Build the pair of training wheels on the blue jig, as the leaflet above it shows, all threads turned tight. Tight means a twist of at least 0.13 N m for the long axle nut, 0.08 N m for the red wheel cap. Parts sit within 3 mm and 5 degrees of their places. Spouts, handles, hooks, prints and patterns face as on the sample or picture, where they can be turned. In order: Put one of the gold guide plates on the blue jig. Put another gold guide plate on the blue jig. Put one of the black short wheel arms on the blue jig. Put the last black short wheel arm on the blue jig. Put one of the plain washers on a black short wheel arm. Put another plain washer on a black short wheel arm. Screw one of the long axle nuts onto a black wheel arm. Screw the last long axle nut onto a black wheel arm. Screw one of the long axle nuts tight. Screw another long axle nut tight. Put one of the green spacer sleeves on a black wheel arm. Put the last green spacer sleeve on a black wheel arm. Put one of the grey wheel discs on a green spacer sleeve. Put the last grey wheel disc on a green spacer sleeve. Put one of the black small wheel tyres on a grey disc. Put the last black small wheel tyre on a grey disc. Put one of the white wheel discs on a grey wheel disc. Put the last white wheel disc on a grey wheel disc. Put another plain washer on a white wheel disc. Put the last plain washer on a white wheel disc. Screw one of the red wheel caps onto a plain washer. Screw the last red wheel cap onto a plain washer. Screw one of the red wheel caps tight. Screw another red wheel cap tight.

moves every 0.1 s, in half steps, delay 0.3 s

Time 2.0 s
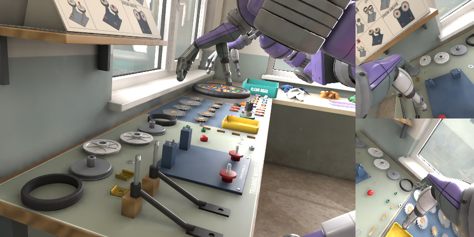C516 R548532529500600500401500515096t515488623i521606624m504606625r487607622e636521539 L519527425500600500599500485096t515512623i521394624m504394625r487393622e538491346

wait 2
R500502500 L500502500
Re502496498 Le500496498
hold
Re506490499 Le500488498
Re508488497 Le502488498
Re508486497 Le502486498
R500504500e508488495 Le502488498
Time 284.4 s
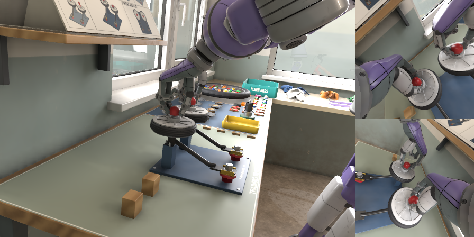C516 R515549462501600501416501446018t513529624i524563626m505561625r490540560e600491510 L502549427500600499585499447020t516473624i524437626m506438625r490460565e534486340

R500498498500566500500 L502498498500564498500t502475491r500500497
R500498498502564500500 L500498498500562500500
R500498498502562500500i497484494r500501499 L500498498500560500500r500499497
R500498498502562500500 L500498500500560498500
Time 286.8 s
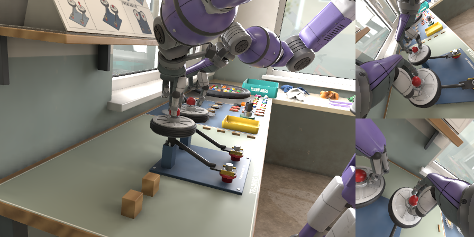C516 R515549462500600500409500541038t515520624i523573625m506574625r490541561e601506494 L502549427500600499503499400038t515480624i524427626m506426625r490458560e528474340

R500500502500414500500 L496500500500414500500
R500500504498408500500 L496500500500406500500
R500500504498410498500 L498502500498406502500
R498498504498410500500 L500502500498408502500
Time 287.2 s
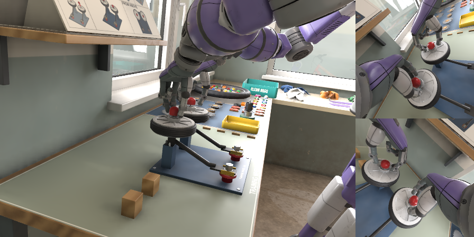C516 R515549462501600501402501478039t515520624i524573626m506574625r490540566e602495508 L503549427501600500561499421038t515480624i523427626m506427625r490460566e537489337

R496498502498408500500 L500500500498406502500
R498498500498406500500 L500502500498404500500
R498498498498400500500 L500502502498400500500e510522595
R498498498498396500500 L500502502498396500500
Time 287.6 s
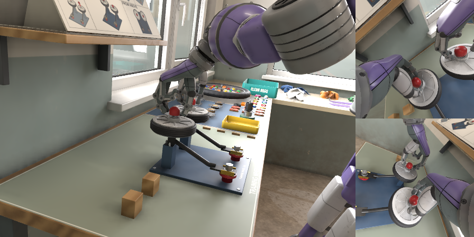C516 R515550463501600501437501422039t515520625i524573626m506574625r490540566e594488509 L502549427500600501597500477038t515480624i523427626m506427625r490460566e543500349

R500498498498418500500 L500500500496420500500
R500500498500460500500 L504502500496462498500
R502500500 L504500500498490500500
hold
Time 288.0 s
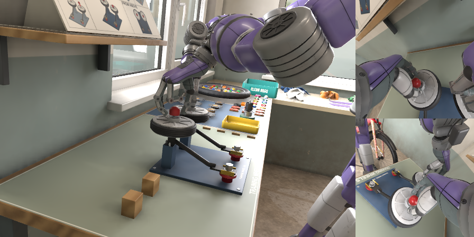C516 R515549462500600500498500400039t515520625i524573626m506574625r490540566e582486500 L502549427500600501591500542038t515480624i523427626m506427625r490460566e545504364

hold
hold
Rt500504500i500496500m500497500 Lt500498500i500503500m500502500
Rt500506500i500494500m500495500 L502500500t500496500i500505500m500505500
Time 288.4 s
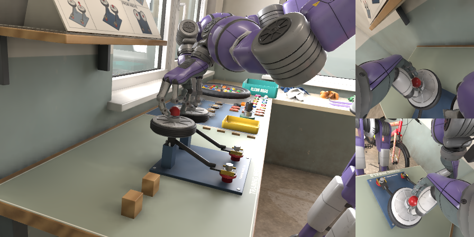C516 R515549462500600500516500401039t515520625i524573626m506574625r490540566e577485497 L503549427500600500582500557038t515480624i523427626m506427625r490460566e546505369

R500500502500502500500t500506500i500494500 Li500505500
Rt500506500i500494500m500495500 Lt500496500i500505500m500505500
Rt500505500i500494500m500495500 Lt500497500i500505500m500505500
R500500498500506500500t500505500i500494500m500495500 L500500500500508500500t500497500i500505500m500505500
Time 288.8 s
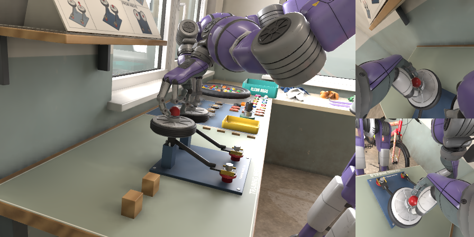C516 R515549462500600500515500401030t515524625i524569626m506570625r490540566e577485497 L503549427500600500582500557032t515477624i523431626m506430625r490460566e546505369

R500500500502544500500t500500499i500499499m500495500e535506535 L500500500500544500500t500497500i500501500m500502500e484490454
R500500500502582500500t500506498i499496499m500498499 L502500500500582498500t500496500m500499500
R500500502500598500500t501518495i498491497m500494497r500500498 L502500500500598498500t499499501
R500500502498602502500t503527491i498486496m500489495r500500497 L500500498500602500500t500492498i499507498m500506498r500500499
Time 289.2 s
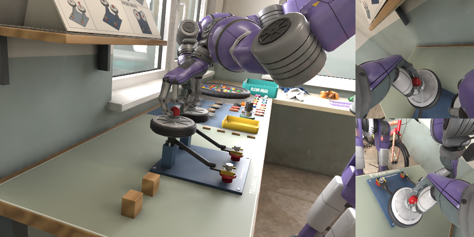C516 R515549462500600500513500401022t515528625i524564626m506566625r490540566e578485497 L503549427500600500584500555024t515474624i524435626m506434625r490460566e546505369

R500500500500598502500t504529489i497484494m500487494e570526526 L500500498502598500500t501482494i499513496m500511496r500500497e479458412
R500500500500594500500r500500497 L500500498502594498500t502473489i498516494m499514494
R500500500500594500500m499487494r500500497 L500500500502594498500t502474490i498515495r500500497
R498500500500596502500e532546479 L500500500502596498500i497516495m499514495r500500497
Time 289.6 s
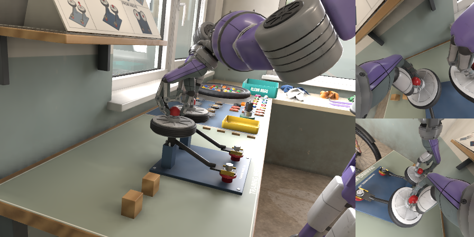C516 R515549463501600501449501414019t515530624i524563626m506565625r490540564e593487509 L503549427500600499600500491022t516472625i523435626m506435625r490460566e542500351

R498500500500594502500r500500497 L500498498502592498500
R498498502500584502500 L498498498502582500500r500500497e465438491
R498498502502578500500 L498500500500576500500
R498498502502576500500m500487495r500501498 L498500498500574498500t502474490r500499497
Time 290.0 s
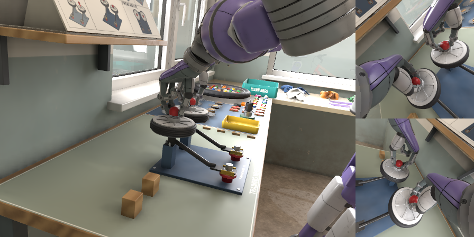C516 R515549462501600500405501468018t515530624i524563625m506564625r490540560e602495508 L503549427501600499569499428019t516470624i524437625m505436625r490460562e537489337

R498500502502576500500 L496498500500574498500
R498500502502574500500 L496498500500572500500
R498500502502582500500i498485495r500501499 L496498500500582500500r500499499
R498500502502594500500e453518418 L498498502500594498500
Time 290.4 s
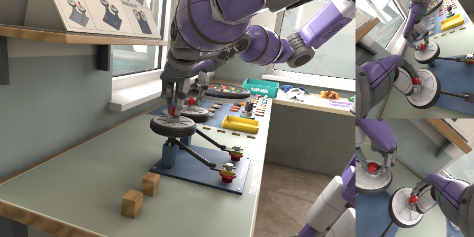C516 R515549462500600500404501527018t515530624i524563625m506564625r490541558e602505497 L503549427500600499518499402018t516470624i523438625m505436625r490459558e531479338

R500498500502572500500 L498498502502574498500
R500498500502530500500 L498498504502532498500r499499499
hold
Rt504523492i497488496m500490496r500501499
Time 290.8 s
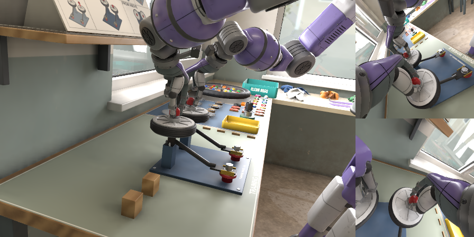C516 R515549462500600500444500583018t514530624i525562625m506564625r490542556e594511479 L503549427500600500451500413018t516471624i523438625m505437625r490458557e528480351

Rt503518494i497490497m500492497 Lt500476491i498513495m500511495
R498500500t501508498i499495499m500496499 Lt500489497i499506498m500505498
Rt499500500i501500500m499500500r500499501 Lt500501500i500499500m499500500
Rt500499500i501501500m500501500 Lm500499500
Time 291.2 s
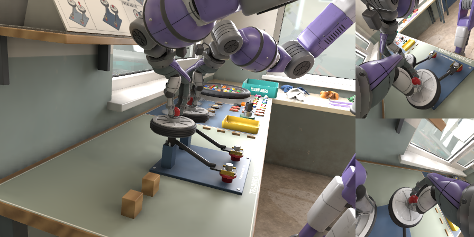C516 R515549462500600500450499586018t514530624i525563626m506564625r490543556e593511478 L503549427501600500445501417018t516471624i523438625m505437625r489457556e528480352

Ri500502500m500502500 L498500502t500501500i500498500m500498500
R500502500498470498500t501499500i500502500m500502500 L498500500498470500500t500501500i500498500m500498500
R500502500498430498500t501497500i500504500m500504500 L500502500498430502500t500503500i500496500m500496500
R502500502500412500500t501492500i499509500m500508500r500499504e543478584 L502500500498412502500t499507500i500491500m500492500r501502504
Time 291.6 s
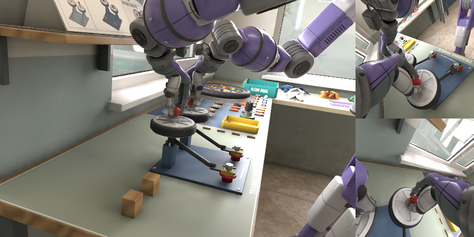C516 R515549462500600501449499586022t514528625i525564626m506566626r490542556e593511478 L503549427501600500445501417022t517473624i523436626m505436625r489457556e528480353

R502500502500414500500t500492499m500506499r500498506 L502498500500416500500t499506500i500491500m501493500r501503506
R500500502498420500500t500495500m500503500r500498506 L502500500502422500500t499503500i500495500r500502508e514500459
R502502500498422500500t500499500r500499505 L502502500502424498500i500499500e523526468
R502500500498424500500t500501500r500500504 L502500502502424500500t499500500i500501500r500500504
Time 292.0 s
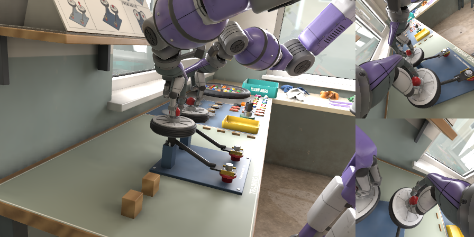C516 R515549462500600501419500559031t515524625i525569626m506570626r490542557e599509488 L503550427500600498483498401031t516477624i523431626m505431625r490458557e529479343

R502500500498420500500 L500500500500420500500
R500500500498412500500 L496498502500412502500
R500500500498406500500 L496500500500404502500
R500500502498408500500e467444529 L498500500500406502500
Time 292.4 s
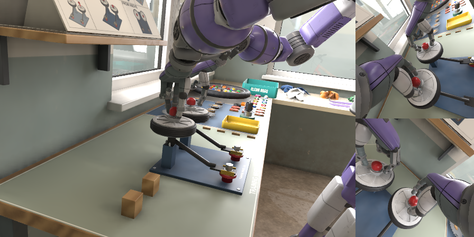C516 R515549462501600501400501498039t515520624i524574626m506574626r490540565e603499504 L503550427501600499545499411039t515480624i523426626m506427625r490460565e535485336

R500500504498412500500 L498500500498410500500
R500498504500408500500 L498500500498408500500
R500498500498404500500 L498502500498404502500e515538584
R498498500498400500500 L500502500498400500500
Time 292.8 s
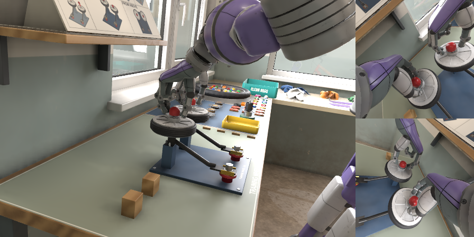C516 R515550462501600501418501442039t515520624i524574626m506574626r490540566e599491510 L503549427501600500588500452039t515480624i524426626m506427625r490460566e539494341

R498500500498398500500 L502502500498398500500
R498498498498414500500 L504502500496414500500
R502498498500456500500 L504502500496456500500
L502500500
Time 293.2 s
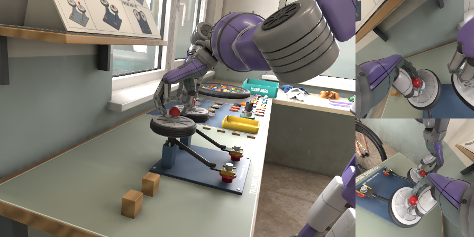C516 R515549463500600500486500401039t515520624i524574626m506574626r490540566e582486501 L502549427500600502595499530039t515480624i524427626m506427625r490460566e544504363

hold
hold
R498502500t500505500i500493500m500494500 L500500500t500495500i500506500m500505500
hold
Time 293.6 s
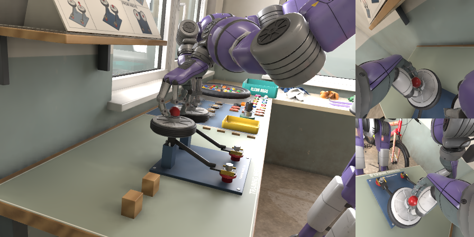C516 R515549462500600500515500401039t515520624i524574626m506574626r490540566e578485497 L503549427500600500582500557039t515480624i524427626m506427625r490460566e546505369

Ri499493499m500494499 Lt500495500i500506500m500505500
Rt500504500i499493499m500494499 Lt500496500i500506500m500505500
Rt500504500i500494500m500495500 Lt500496500i500506500m500505500
R500500500502508500500t500504500m500496500 L500500500500506498500t500496500i500502500m500505500
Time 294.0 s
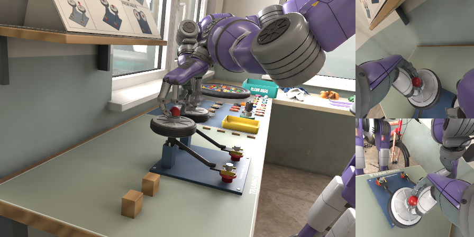C516 R515549462500600500515500401030t515524624i524569626m506569626r490540566e578485497 L503549427500600500582500557031t515476624i524431626m506430626r490460566e546505369

R500502500502544500500t500499500i500501500m500496500 L500500500500542498500t500495500i500501499m500501500e486488457
R500502502500582500500m500495500 L500500500500582500500t501491498i499508498m500505498r500500499
R502500502500600500500t500503499i499497499m501500500e579510559 L502500500500602500500t501483495i499512497m500509496r500500497
R502502500500600500500t501514497i499491498m500496498r500500499 L502500500500602500500t502476491i498513496m500512495
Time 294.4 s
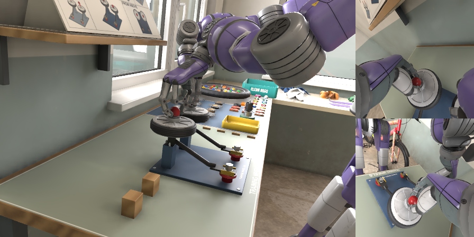C516 R515549462500600501509501400022t515526625i524563626m506563625r490540566e581486500 L503549427501600500585499552022t515472625i524435626m506435626r490460566e544504366

R502502500498598502500t502524493i498487496m500490495r500500497e570528524 L500500500502598498500t502475490i498514495m499513494r500500497
R502502500500594502500t504530490i498485495m499486494 L500500500502592498500t502474490i497514495m499514494r500500497
R502502500500594500500m499486494r500500497e545540494 L500498498502594498500e477448438
R500500498500594502500r500500497 L502498498502596498500t501474490r500500497
